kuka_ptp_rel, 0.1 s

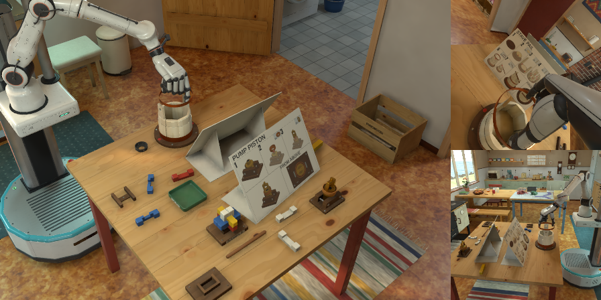R joints -55 25 90 -53 51 49, 533 509 226, 2 -8 -100, 96 27 0, 72, tips 23 2 178, 22 130 179, 9 62 105, -14 57 94, -30 55 85. Torso joints 535. Base. Camera 2011 -389 1464, -58 46 -68, 62 78 0

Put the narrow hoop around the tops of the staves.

PTP_REL {A1 0.53, A2 -1.40, A3 2.34, A4 -0.36, A5 -2.45, A6 2.16}
GRIP(119.1)
